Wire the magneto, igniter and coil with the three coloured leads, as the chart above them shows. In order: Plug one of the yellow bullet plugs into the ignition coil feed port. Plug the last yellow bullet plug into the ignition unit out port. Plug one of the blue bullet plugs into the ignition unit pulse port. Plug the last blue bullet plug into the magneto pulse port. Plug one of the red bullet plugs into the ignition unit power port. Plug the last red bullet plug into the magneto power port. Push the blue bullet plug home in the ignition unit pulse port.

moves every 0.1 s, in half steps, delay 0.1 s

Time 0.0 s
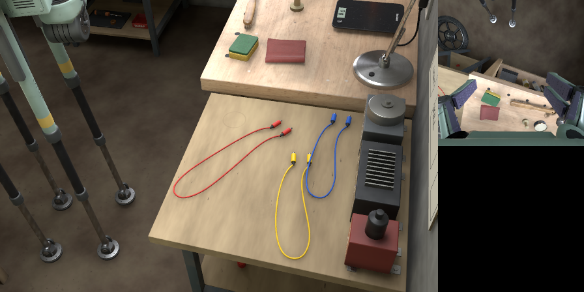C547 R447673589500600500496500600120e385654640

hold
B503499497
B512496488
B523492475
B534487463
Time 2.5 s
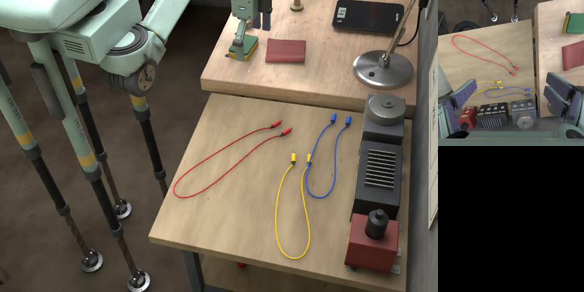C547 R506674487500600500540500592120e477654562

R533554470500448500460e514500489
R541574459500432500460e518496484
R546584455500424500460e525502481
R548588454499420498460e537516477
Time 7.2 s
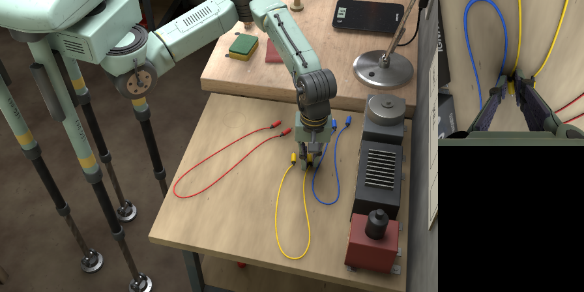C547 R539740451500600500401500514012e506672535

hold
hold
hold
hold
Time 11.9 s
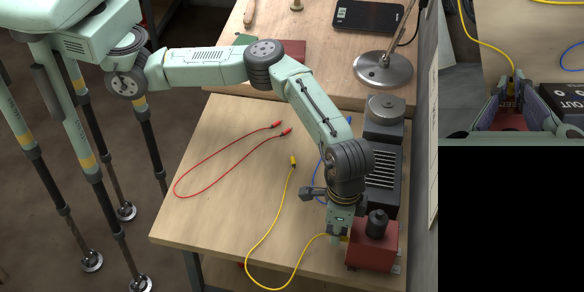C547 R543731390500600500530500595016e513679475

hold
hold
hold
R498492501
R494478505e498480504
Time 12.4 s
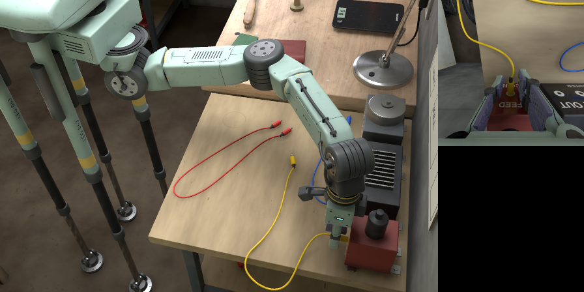C547 R543730390500600500530500595028e513679475

R486464521500492500500
R479456549500476500500
R477462573500456500500
R477480585501436502500e503476590
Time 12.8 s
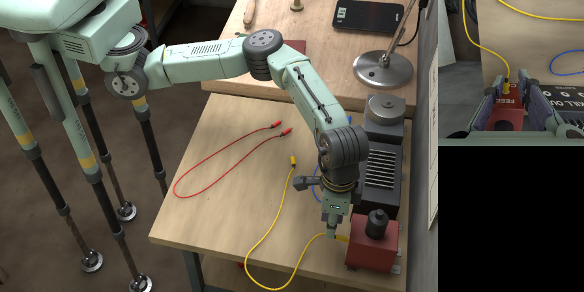C547 R540723397501600499518500598028e514673485

R476492591501424502500e498478597
R479498594501420502500e492480599
R480500596500418503500e487482598
R480502596500416503500e481482597
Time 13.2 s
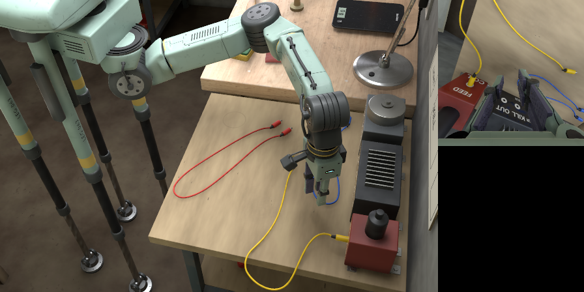C547 R536721417501600500463501593028e513669507

R482504592501420502500e475480589
R480506593501420502500e469480589
R480512593501418502500e465482587
R482518592501418502500e460482583
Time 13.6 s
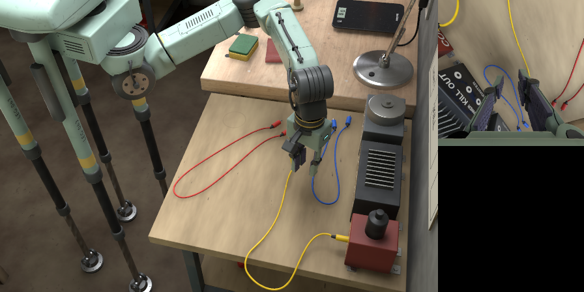C547 R532722437501600500416501555028e507664527

R484526578501426502500e462488569
R488534557500436503500e472494549
R493530533501452502500
R496520515500472500500
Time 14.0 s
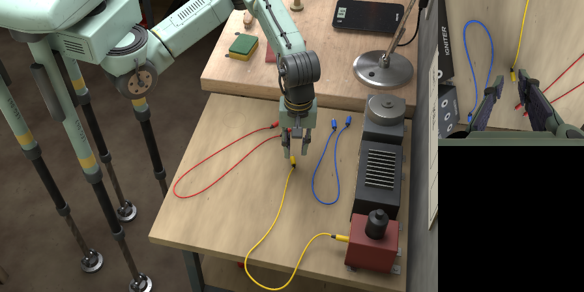C547 R529728452500600500400500505028e501662538

R498512504500488500500
hold
hold
R500498500500500500500
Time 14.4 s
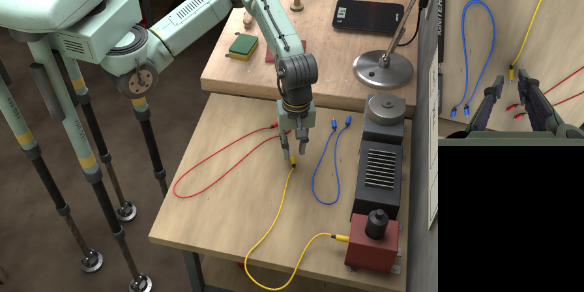C547 R529730453500600500400500496028e501663539

hold
hold
hold
R501518494
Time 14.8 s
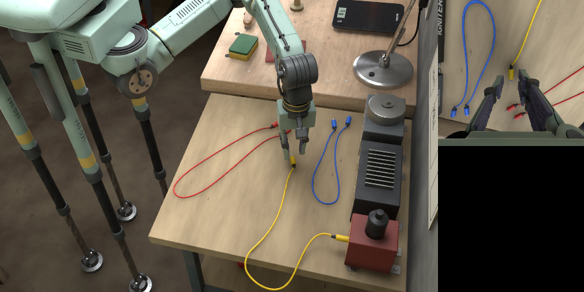C547 R529730453500600500400500496028e501663539

R500536487500502500500
R500542487500504500500
R500538490
R501526494
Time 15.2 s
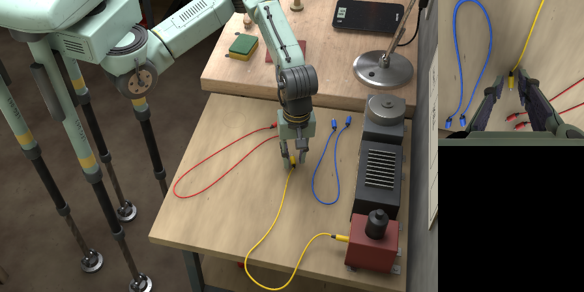C547 R529738451500600500400500498028e504667537

R499516498
hold
R500502500
hold
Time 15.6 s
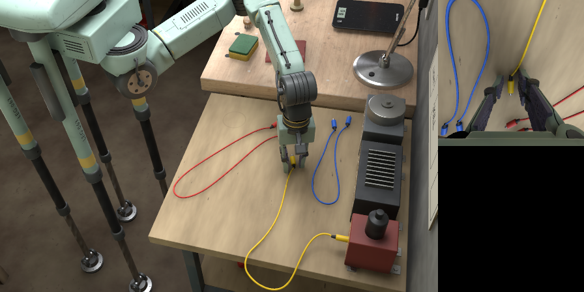C547 R529740450500600500400500498028e504668537

hold
R500502500500500500490
R500502500500500500490
R500502500500500500490
R500502500500500500477
hold
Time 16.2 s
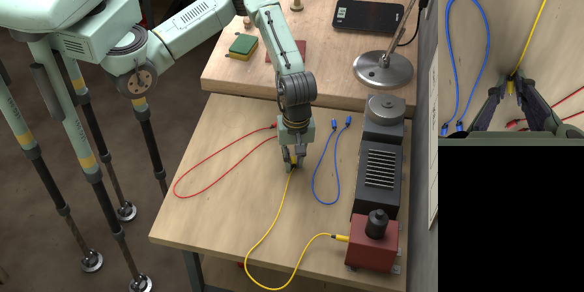C547 R529740450500600500400500498015e504668537

hold
hold
hold
hold
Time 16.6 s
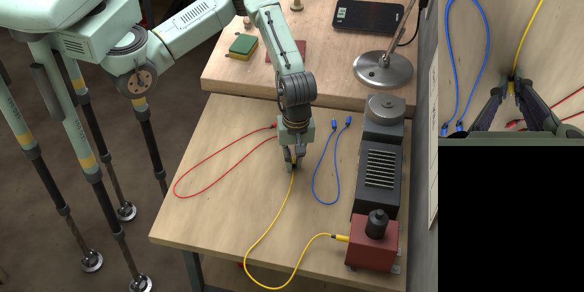C547 R529740450500600500400500498011e504668537

hold
R500494500
R502484499
R502466493500508500500
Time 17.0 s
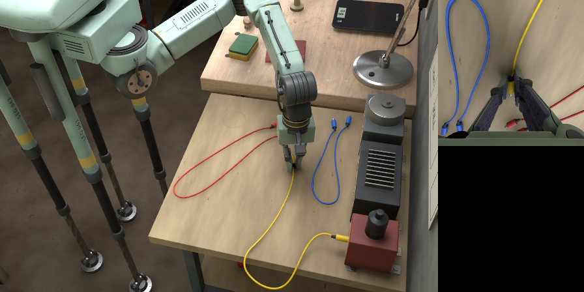C547 R529738450500600500400500498011e504667537

R505450486500522500500e499478486
R509444476500542500500
R515448464500564500500
R518458451500576500500
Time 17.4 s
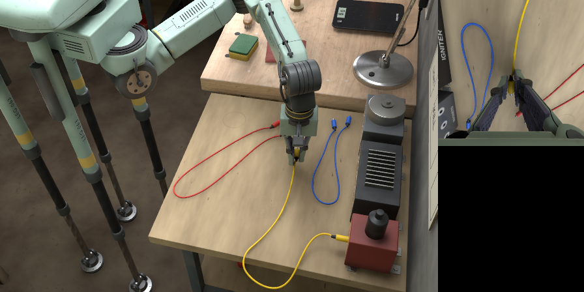C547 R530727445500600500404500529011e505665532

R520470444502578499500e526508442
R521482439502580499500e526510438
R522492436500580500500e527520437
R524500436500580500500e524522439
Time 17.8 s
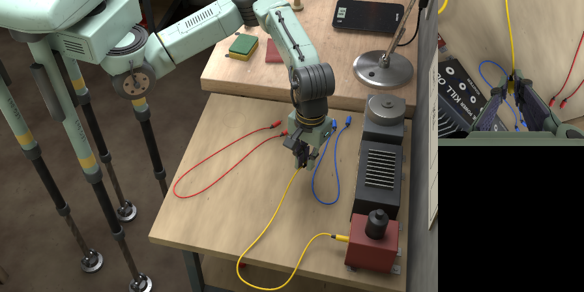C547 R535723432499600501436499577011e511668519

R524506436499580498500e521522439
R525514441499578498500e518524441
R530524447499580498500e516530445
R531528459500574500500e510526457
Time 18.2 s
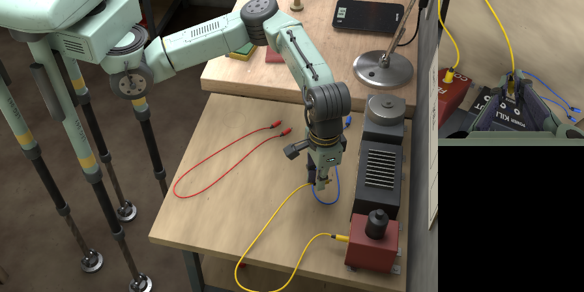C547 R540725419500600500492500600011e515674505

R529528473500564500500
R522520486499548498500
R514512495499528498500
R507506500499512498500
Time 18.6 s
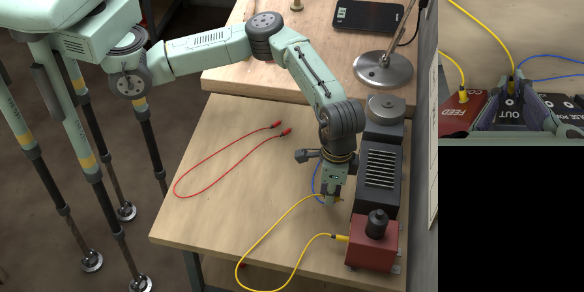C547 R545730415500600500528500596011e516678500

hold
R500500500
hold
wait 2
R508500497
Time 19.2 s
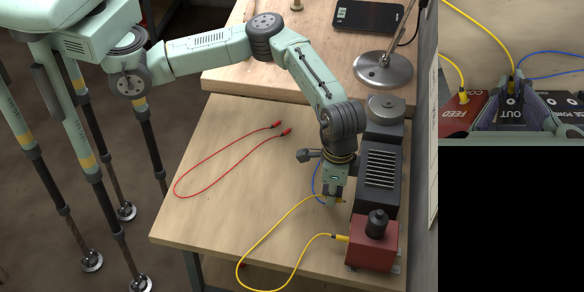C547 R546730415500600500529500596011e516678500

R518498494
R518500494
R514500495
R515500496
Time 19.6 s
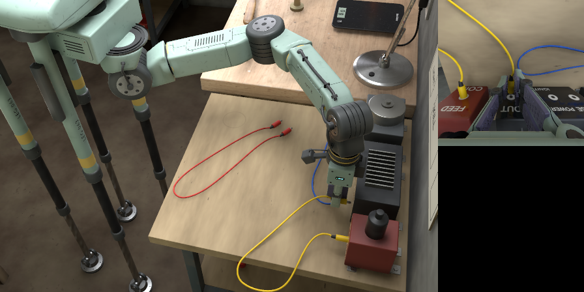C547 R549730414500600500529500596011e516679497

R518500497
R520500493
R522500493
R520500493
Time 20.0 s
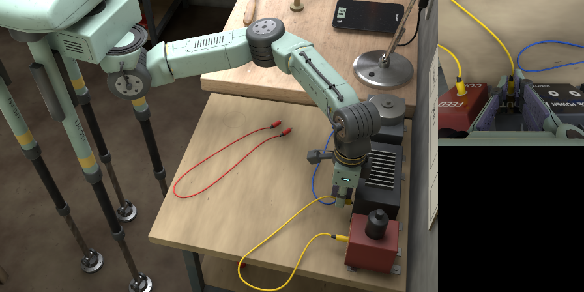C547 R551730413499600501529500596011e516679495

hold
hold
R506500498
R497500500
Re499492508
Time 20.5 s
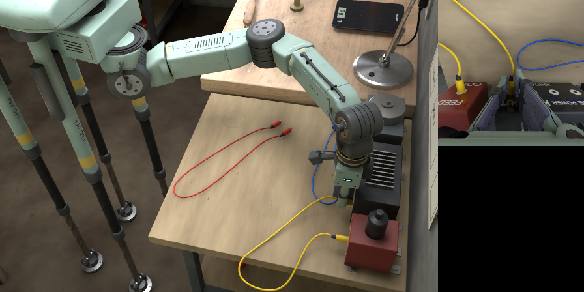C547 R551730413499600501529500596011e516679496

hold
hold
hold
R497498500500500500517
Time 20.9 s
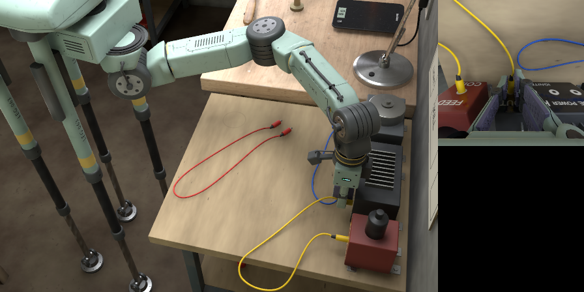C547 R551730413500600500529500596011e516678496

hold
hold
hold
hold
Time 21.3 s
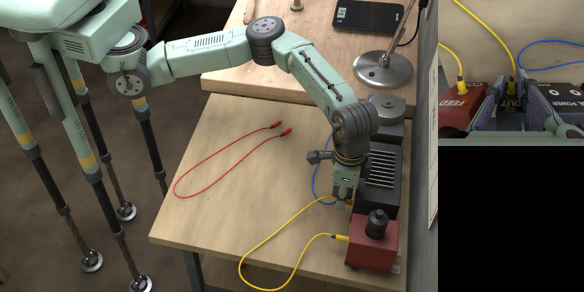C547 R551730413500600500529500596028e516678496

hold
R498492504
R495476506
R489464528500494500500
R484458562498484501500
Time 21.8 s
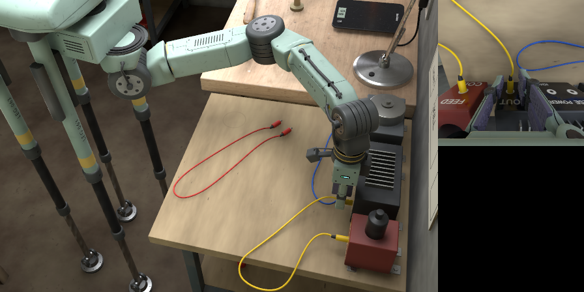C547 R550727414500600500529500596028e516676499

R487464592498466501500e485478592
R495480606498448501500e479480599
R504494608498438501500e473486601
R513498606497438502500e470492593
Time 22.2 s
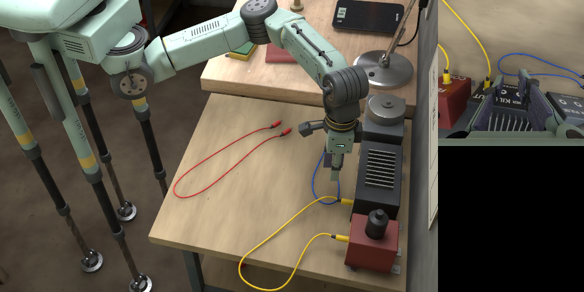C547 R549721434501600499500501600028e512672519

R521500607497436500500e467496588
R526502603497436500500e467496575
R531504604497436500500e466496568
R537506598499438498500e470498556
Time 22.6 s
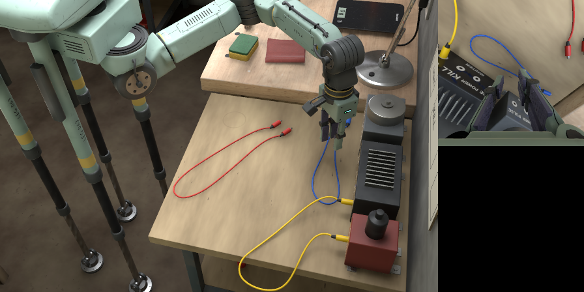C547 R554721457502600496453504588028e505672537

R544512595499438498500e474500545
R550518595499438498500e476502538
R547524582499442498500
R539532561499448498500
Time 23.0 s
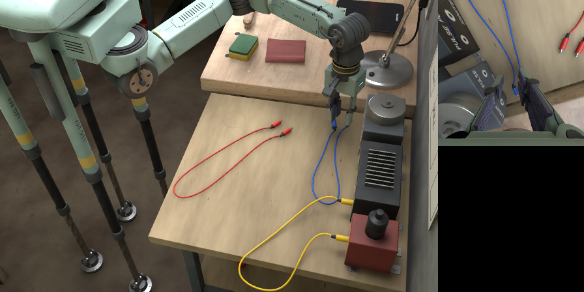C547 R564724477505600496418506558028e500672546

R525532536500462497500
R512522516502478499500
R502510503
R500504500500498500500
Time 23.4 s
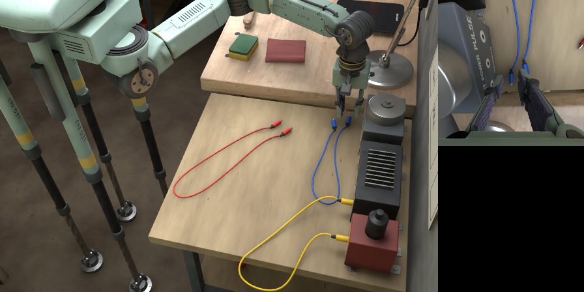C547 R569730484506600497407506536028e500675547

hold
hold
hold
hold
R500516500502500499490
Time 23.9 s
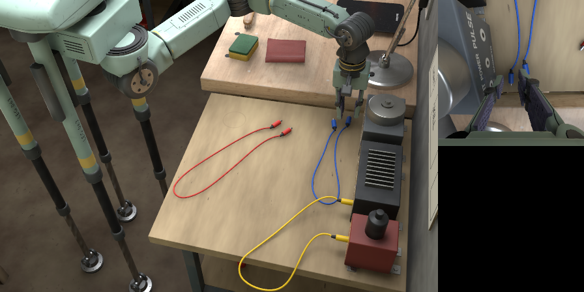C547 R569730484506600497407507536028e500675548

R502534499
R502542499e501516504
R502538499e503510500
R501528502
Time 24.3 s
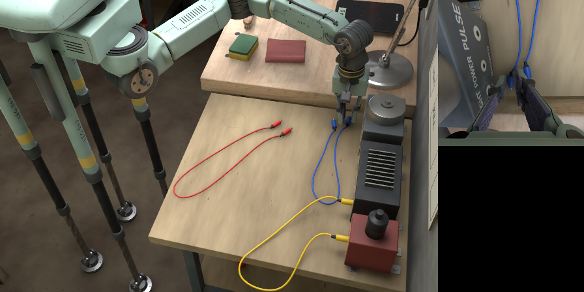C547 R569737484506600498407507536018e500678548

R502514499
R500506500
hold
hold
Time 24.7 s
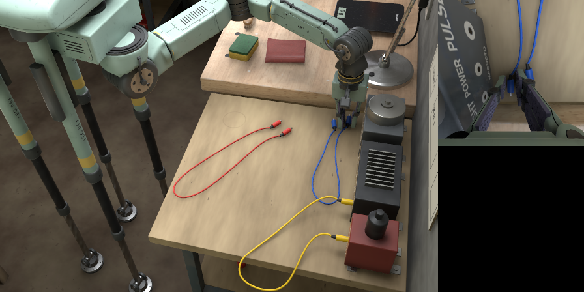C547 R569739484507600498407507536018e500679548

R500504500500500500482
hold
hold
hold
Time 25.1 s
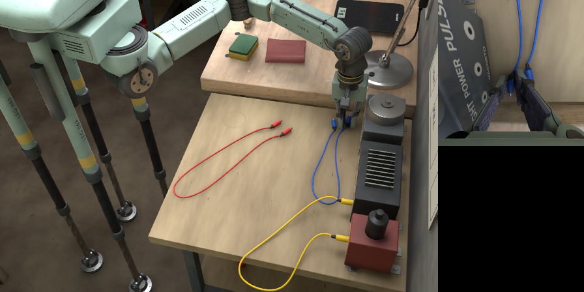C547 R569739484507600498407507536013e500679548

hold
hold
R500500500
R500490500
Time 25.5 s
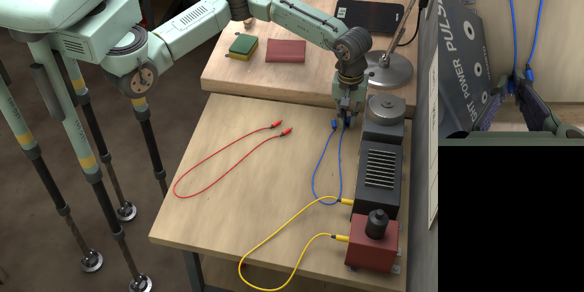C547 R569739484507600498407507536012e500679548

R498474497500502500500
R486454488500512500500
R475438477501528502500
R463440461502550503500e498474491
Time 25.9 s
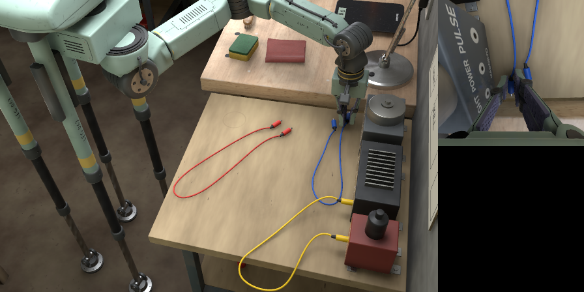C547 R567732482507600497409507542011e500675548

R457454447501566504500e505480484
R458468434502574503500e513488475
R461482429502574503500e522498466
R466494423502576503500e529506458
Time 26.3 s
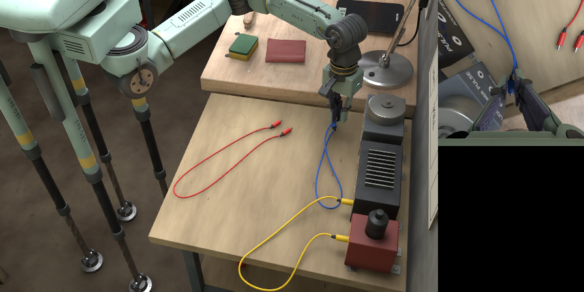C547 R558723470503600497439504579011e502672543

R472502421502576503500e531510451
R479512420504576502500e532512446
R487522427503574500500e530518447
R501530442503568500500e526522452
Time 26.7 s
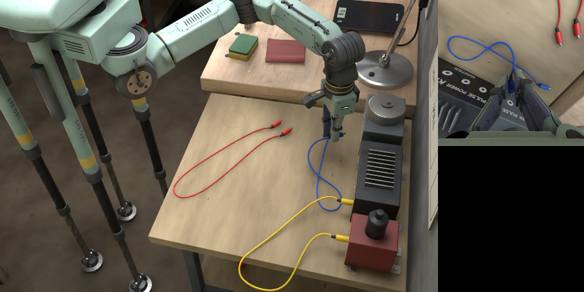C547 R552724454500600499492501600011e509675531

R515532464502554499500e519522465
R518524481500536500500
R512512493500520500500
hold
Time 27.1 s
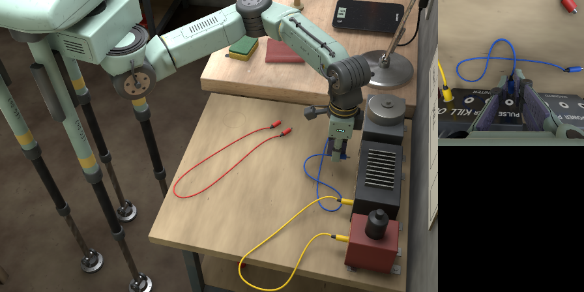C547 R555730446499600500527500596011e512679525

R501500502499502498500
hold
R500500500500500500500
hold
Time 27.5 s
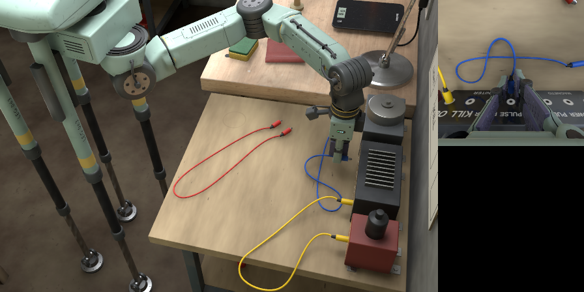C547 R555730446500600500530500596011e512679525

hold
hold
R510500497
R518500494
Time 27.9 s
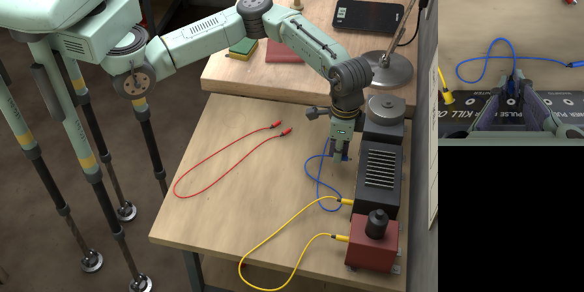C547 R555730446500600500530500596011e512679525

R518500494
R514500495
R515500496
R516500495
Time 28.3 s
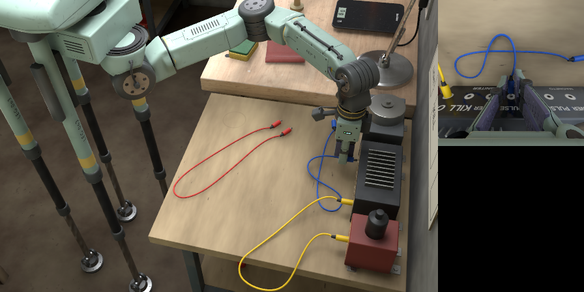C547 R559730445500600500529500596011e513679522

R520500493
R522500493
R520500493
R514502495499500496500
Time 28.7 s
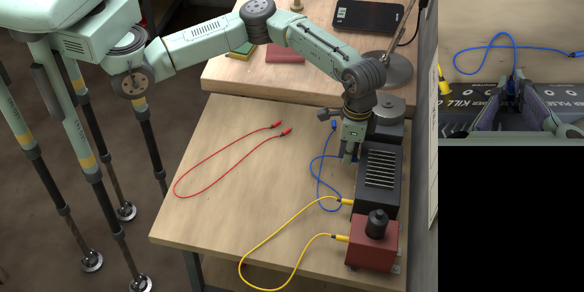C547 R561730445498600501529500596011e514680519

R514502495
hold
hold
R505502496
R499502498
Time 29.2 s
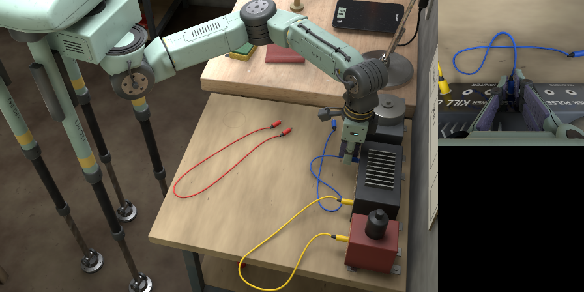C547 R561730445498600501529499596011e514680519

R497502500
hold
hold
R499500498500500500516
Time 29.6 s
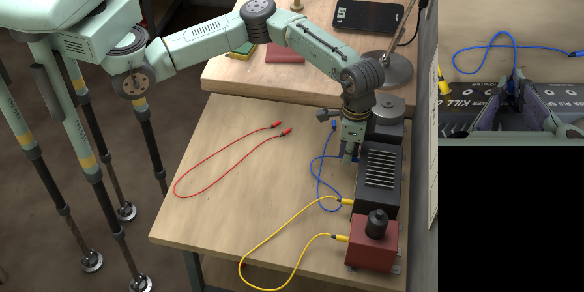C547 R561730445500600500529500596011e513680521

hold
hold
hold
hold
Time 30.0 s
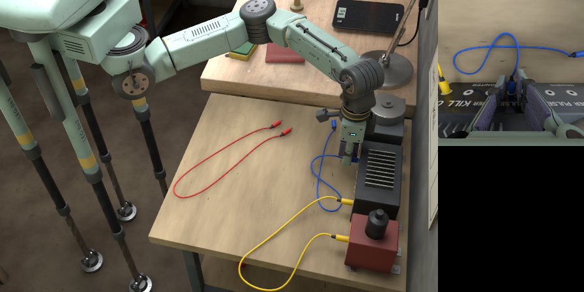C547 R560730444500600500529500596027e513680521

hold
R498494501e497490502
R495484504
R490470513500492500500
